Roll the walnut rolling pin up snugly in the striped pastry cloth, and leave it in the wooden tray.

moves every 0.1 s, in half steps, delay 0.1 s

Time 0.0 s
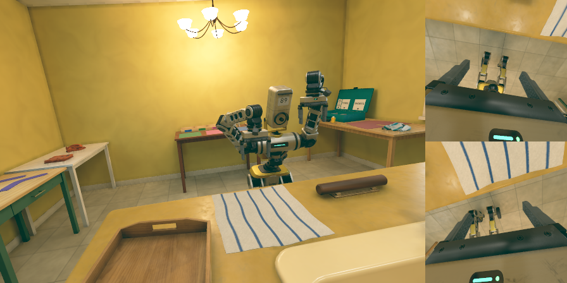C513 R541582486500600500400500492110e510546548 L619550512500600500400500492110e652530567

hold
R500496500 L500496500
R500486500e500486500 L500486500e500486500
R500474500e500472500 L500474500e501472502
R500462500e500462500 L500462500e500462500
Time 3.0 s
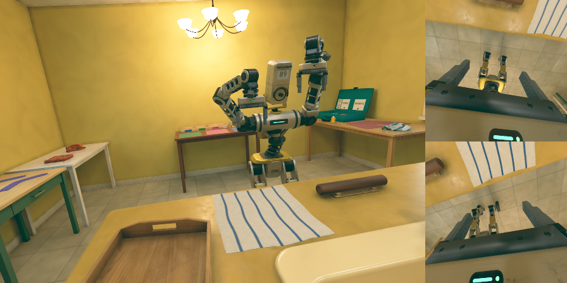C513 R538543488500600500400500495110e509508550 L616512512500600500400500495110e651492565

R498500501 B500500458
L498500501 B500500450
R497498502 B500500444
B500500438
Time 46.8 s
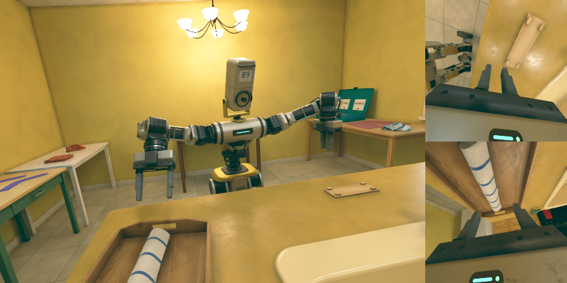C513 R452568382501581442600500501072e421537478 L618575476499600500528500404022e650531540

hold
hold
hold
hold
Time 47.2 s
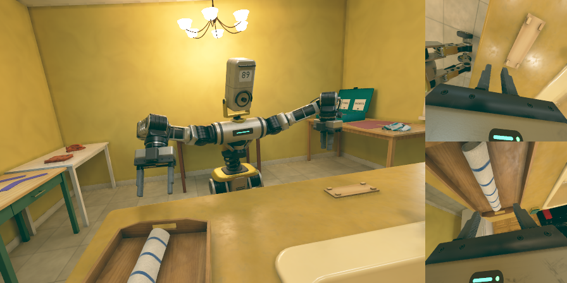C513 R452567383501582442600500501072e421536479 L618575476499600500528500404022e650531540

R500500500
hold
hold
hold
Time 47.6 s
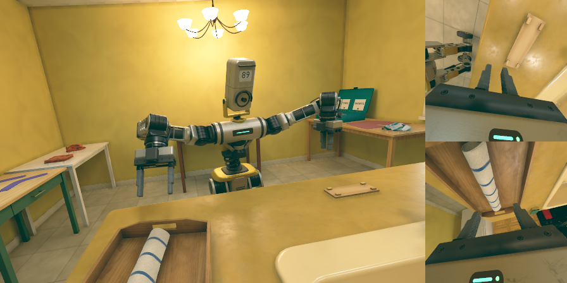C513 R452567383501582442600500501072e421536479 L618575476499600500528500404022e650531540

hold
hold
hold
hold
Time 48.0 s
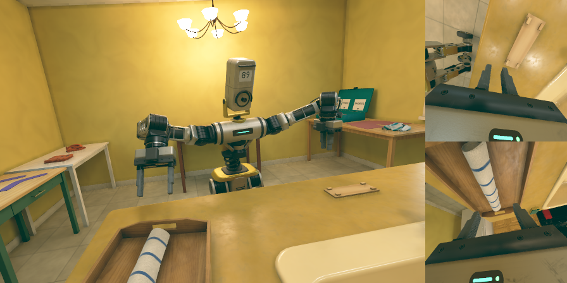C513 R452567383501582442600500501072e421536479 L618575476499600500528500404022e650531540

done
